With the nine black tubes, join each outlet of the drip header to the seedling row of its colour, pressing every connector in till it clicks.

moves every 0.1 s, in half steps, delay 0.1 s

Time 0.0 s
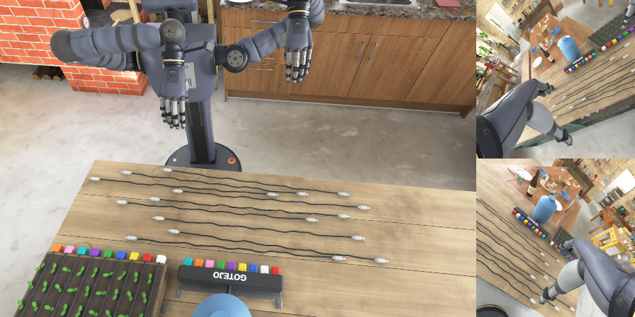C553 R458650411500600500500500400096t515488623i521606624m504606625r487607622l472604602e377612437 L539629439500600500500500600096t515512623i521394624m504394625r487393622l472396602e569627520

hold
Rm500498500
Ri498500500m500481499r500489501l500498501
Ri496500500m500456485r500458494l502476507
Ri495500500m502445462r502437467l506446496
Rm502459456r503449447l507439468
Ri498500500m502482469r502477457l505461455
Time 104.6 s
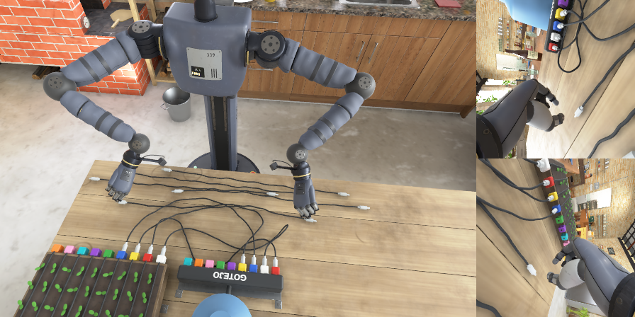C553 R389730383443582499498497400010t515529625i515564626m507544574r490540566l479539560e353649438 L566729366554582482530501595010t515470624i515435626m507456574r490460566l479461559e603650444

R498534501502514499500 L503538503499488498500
R500522500 L500522500
hold
hold
L500500502
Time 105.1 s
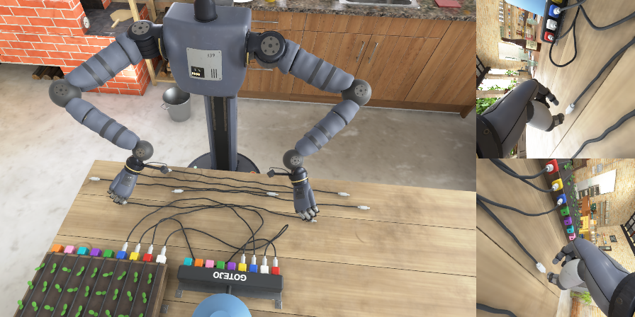C553 R389736383444583505488498401010t515529625i515564626m507544574r490540566l479539560e356653435 L567735367556582486522502598010t515470624i515435626m507456574r490460566l479461559e601655441

R500502500 L500502500
R498514500500498502500 L500514500
R500526502 L500526500
R500532502501498502500 L500532500502500500500
R500530500501496502500 L500530500
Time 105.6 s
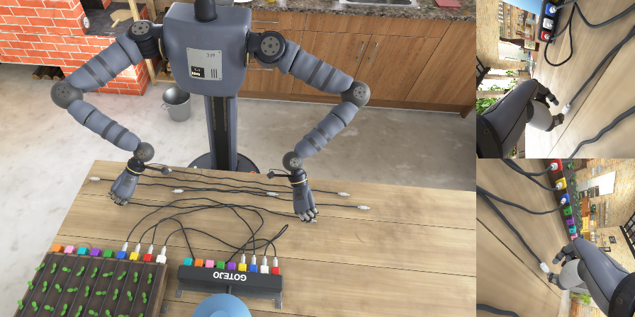C553 R388739384443582504489498401010t515529625i515564626m507544574r490540566l479539560e356655435 L567739367556582486522502598010t515470624i515435626m507456574r490460566l479461559e600657441

R500526500e510510494 L500526500
R500520500e508504494 L500520500
L500512500
R500504502
R500502500t501500500
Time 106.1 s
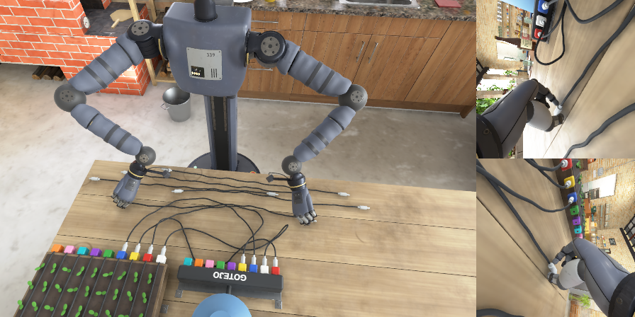C553 R388744384442581504491498400010t514530624i515564626m507544574r490540566l479539560e358657434 L567744367556582486522502598010t514470624i515435625m507456574r490460566l479461559e599659439

hold
Rt501504500i501495500 Lt501496500i500504500
Rt501505500i501494500 Li500505500
Ri501494500 L502504500t501495500i501506500
Rt501505500i501493500 Lt501495500i501507500
Rt500505500i501492499 Lt501496500i501508499
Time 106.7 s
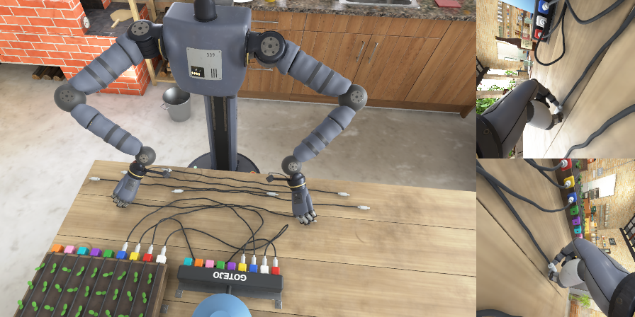C553 R388744383442581504491498400004t515534624i515561626m507544574r490540566l479539560e358657434 L567744367556582486522502598005t514467624i515437626m507456574r490460566l479461559e599660439

Rt501502499i501495498 Lt500496500i501509499
Rt501506498i502491497m500500499r500500499l500501499 Lt500499499i501507498
Rt501509497i502489496m500500497r500500497l501500497 Lt501494498i502510497m500500499r500500499l500500499
Lt501491497i502513496m500500497r500500497l500500497
Rm500500497r500500497l501500497 Li502512496l501500497
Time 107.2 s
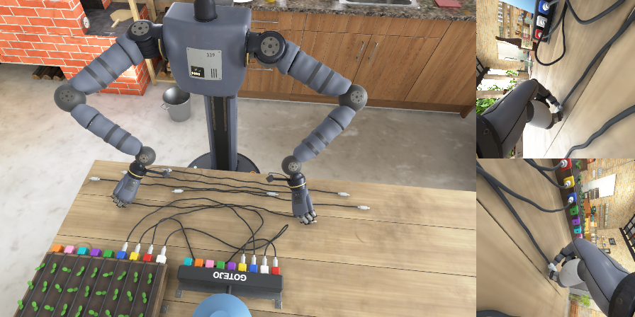C553 R388744383442581504491498400002t515535624i516559626m507544572r490540564l479539558e358657434 L567744367556582485522502598002t515465624i515440626m507456574r490460566l479461559e599659439

Rm500500497r500500497l500500497 Lm500500497r500500497
Lm500500497r500500497l501499497
Rm500500497r500500497l500500498 Lm500500497
Rm500500497r500500497l500501498 Lm500500497r500500497l500500498
R501500502 L501502504m500500497r500500497l500500498
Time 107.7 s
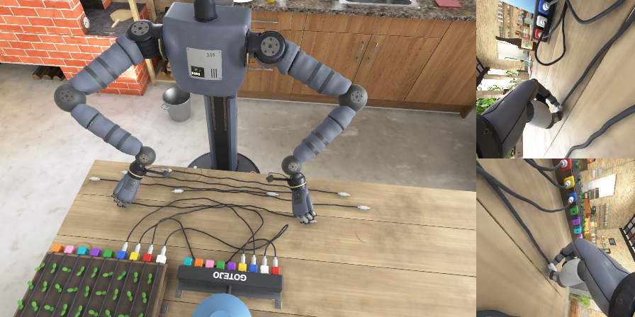C553 R388744383442581504491498400002t515535624i516559626m507544568r491540560l479539554e358657434 L567744367556582485522502598001t515465624i516441626m507456569r491460561l479460554e599659439

R501498502m500500497r500501498l500501498 L501500504
R504492501 L500494502m500500497r500499498l500499498
R504484499t501507498i501492498m500500497l500501499 L498486501
R509472498t501505499i501494499m499500500r499502500l500501500 L491472502t501494498i501508498m500500497r499499499l500499499
R513464499500498500500m500500502r499501501l500500502 L487462503500502500500t501496499i501506499m499500500r499498500l500499501
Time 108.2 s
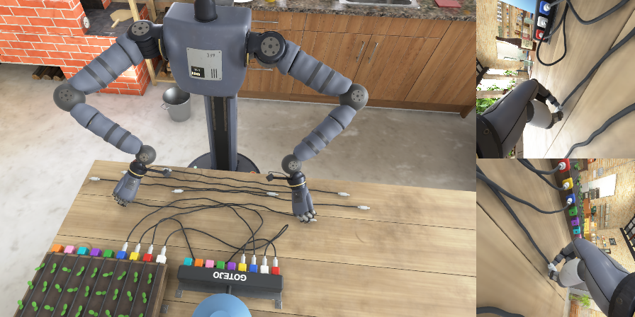C553 R389742384442582504491499400002t515535624i516559626m507544564r491540558l479541552e358657434 L567742367556582486522502598002t515465624i516441626m507456565r491459558l479459552e599659440

R512464501498486501500i501494498r499501502 L483454504502512500500t501495499m500500502r499499501l500500502
R510470502495474503500m500500502r500500502 L477450503506524501500i501506498r500500502
R508474500495466505500 L469452501509534504500m500500502
R508476500495464503500e477472517 L460458497509536504500
R507478496496462501500 L451470491508538502500e503480497
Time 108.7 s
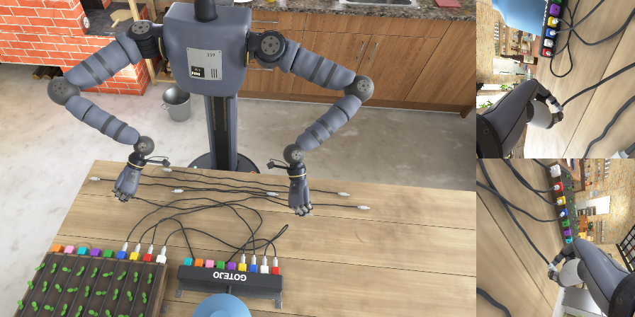C553 R392733383441580490511496401003t515534625i516558626m506544567r490541560l478541554e354652436 L560730368551584480540498592003t515466625i516442626m507456567r490459559l478459554e602652443

R506480493496462501500e471486534 L445482487508538502500
R505482489496462501500e468492542 L442492484508538502500
R506484485496460501500e472492539 L440498484506538501500
R503484480496460499500e478482532 L439498481504536501500
R501488478498462500500e483470521 L437500481504536501500t502493498m500500501r500500501l501500501
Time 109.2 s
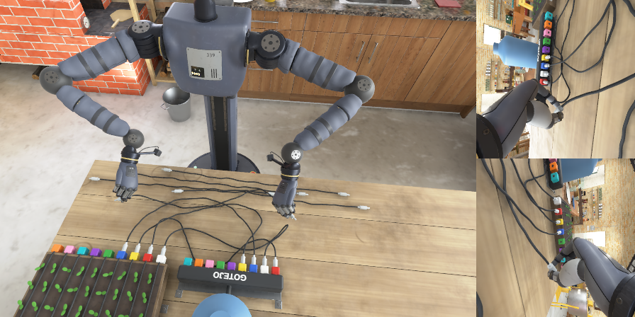C553 R394728379448578467545492411003t515534625i516558626m506544567r490541560l478541554e347647444 L545726363542585469569493572003t515466625i516442626m506456567r490459559l478459554e601650440

R500492475500462500500t501507498i501494498m500500501l501500501e486470517 L435500479502538500500
R500496473500462498500e488476516 L433500478502538500500
R499498471502462499500e490484514 L433500480500538502500
R497498470504462499500e494484509 L429498479497538503500t501492498i501507498m500500499r500500499
R497498469504460499500t500505498e497484503 L427500479497538503500t501491498i501508498r500499498l500500499
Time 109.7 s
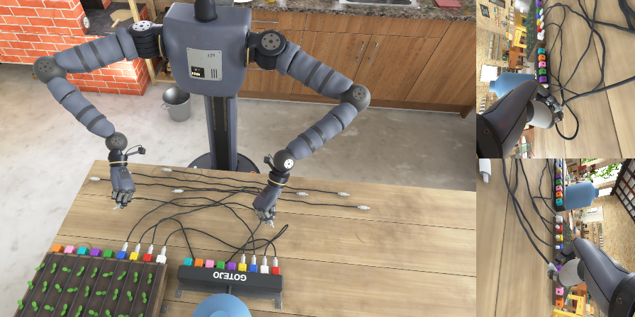C553 R394727371463579451573493432002t515535625i516559626m506544568r490542560l479541555e344641449 L526726357528586457590492544002t515466625i516441626m506456568r490459560l479459555e596652431

R498500467504460499500e504486493 L425500476497538503500t501490497i501509497m500500498l500500498
R496502464506462499500t501507498i501492498m500500499l500500499 L422500473497538505500t502489497i502510497m500500497r500499498
R498502463506462501500i501493498r500500499 L418502473497538505500r500499498l500499498
R499502459508462502500t500506499i500494499 L414502472497536505500t502490497m500499497r500499498
R498506454508462502500 L413504469497534505500i501510497
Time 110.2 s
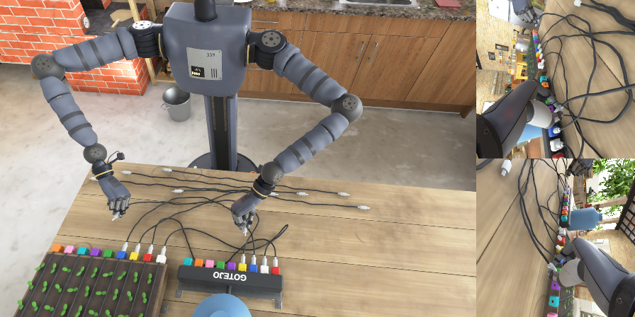C553 R394727362481581445592496462002t516534624i516559626m506544567r490541560l479541554e345637447 L504727350508585449599497510002t515465625i516441626m506456564r490457557l478459552e586652418

R497514450507462504500i501494498m500500501r500500501l500500501 L427516462497528505500
R496526448507466504500 L445528456497520505500t501492497i500508497
R498532448503478503500t500505498 L469534456t501493498i501508498m500501501
R498536454502490500500 L489536458500504502500i501506498m500501502r500501501l500501501
R499526461500496500500 L498524463t501491498i501507498
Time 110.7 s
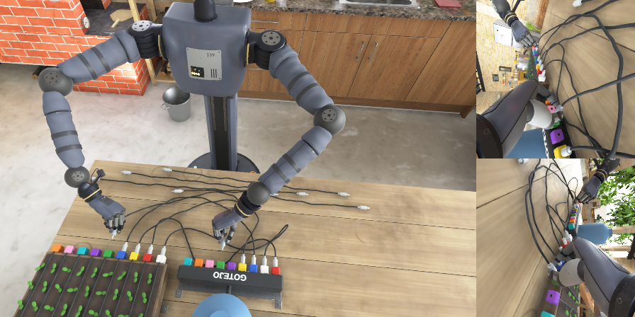C553 R394733348494584446599500489002t515534624i516559626m506544568r490541560l478541555e353642435 L489733339495584447600500492002t515465624i516441626m507455563r490457557l478458552e570652405

R498512467 L497514469t501492498m500500502
R499504479 L496504481t501493498i501506498r499500501l501500501
Lt501494498m500500502r500500502
Ll501500502
R500498502 Lm500501502
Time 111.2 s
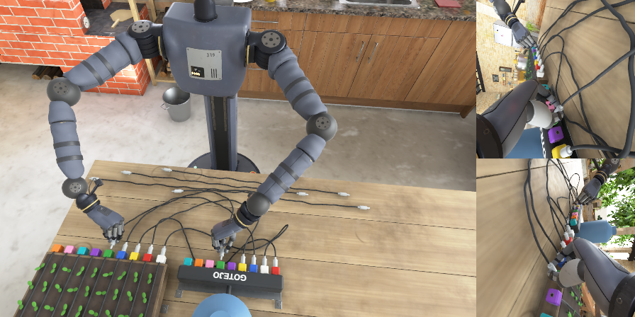C553 R394736342494584446599500490003t515534624i516559626m506544568r490541561l478541555e359648430 L488736334495584447600501491002t515465624i516441626m507456566r490458559l479459554e566659404

hold
hold
R501500496502498500500 L501500496502498500500
R499498494504494499500 L502500492502496499500
R500498492 L500500492
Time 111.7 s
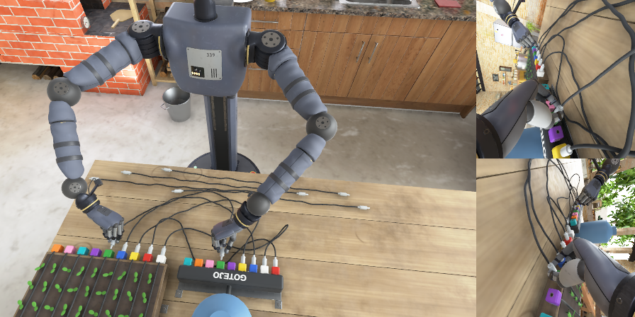C553 R394736342495584446600500491003t515534624i516559626m506544568r490541561l478541555e359648430 L488735333495585447600501492002t515465624i516441626m507457568r490458560l479459554e566659404

R499500494 L500500492
R501502494 L499500494
R500500492 L499500494
hold
L500500498
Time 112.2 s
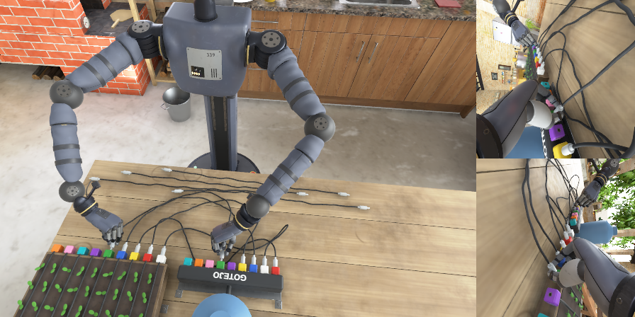C553 R393736340496585447600500492003t515534624i516559626m506544568r490541561l478541555e362649428 L488736332496585447600500493002t515465624i516441626m507457568r490458560l479459554e564660403

hold
hold
Rt499509497i501490497 Lt501490497i501509497
R499498498t500513496i502487496m500500498r500501498l501500498 L499498498t502486496i502513496m500499498r499500499l500500499
Rt500513496i502486495m500500497r500501497l501501498 Lm500500497r499499498l500500498
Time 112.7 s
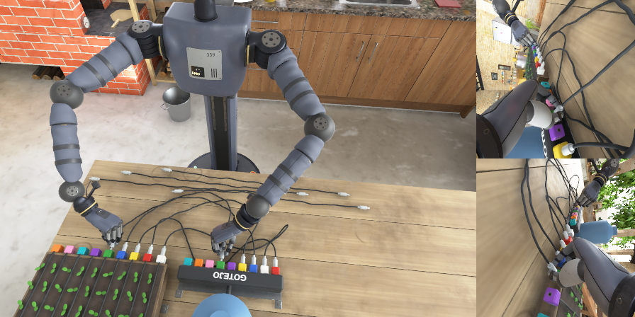C553 R393736340496585447600500492002t515535624i516558626m506544568r490542560l478541554e362649428 L488735331496585447600500493001t515465624i516441626m507456567r490458560l479459554e564660403

L499500496i502513496m500500497r500499497
R499500496t501516495i503484494m500500497r500501497l500501498 Li502514495m500499497l500499498e497496497
R500502492t500513496i502487496 L499500494t501486495i503515495
R499502487t501516495i503484494m500500498 L501500488t501483494i503518494r500500499l500499499
R497500485t501518494i503481493 L499500485t501480492i503520492
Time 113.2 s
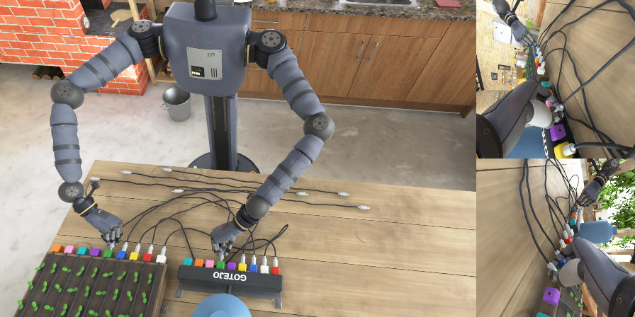C553 R393736339496585447600500492001t515535624i516558626m507545564r490543556l478542551e362649428 L488735331496585447600500493001t516464624i517441626m507455563r490457557l478458552e563659403

R496500481t501520492i504478491 L500502482t501478491i503523491
R497500479t500523491i504476490 L501502478t502475489i505525489
Rt500525490i505474488 Lt501473488i505528487
R495502486t500526489i505472487 L501500486
L501502486500498500500t500474488
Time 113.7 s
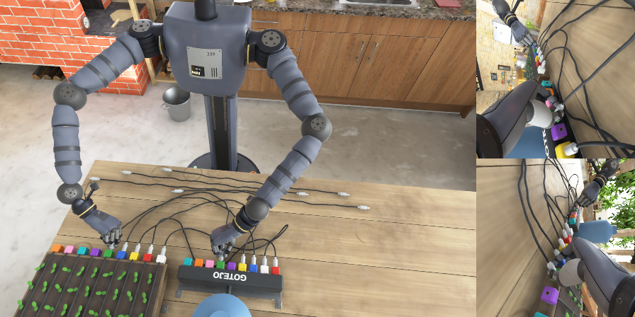C553 R393735338497585448600499493000t517536624i516558626m507545563r490543556l478542551e364650426 L488735329496585448600500492000t517463624i517441626m507455563r490457556l478458551e562661403

hold
Rt499520492i502479491 Lt500480492i503522491
Rt499507498i500492498 L503502488t500493498i501508498
R496502491t500499500i501501500 L502502490t500501500i500499500
R497502495t500498500i501502500 L504502493t500502500i500498500
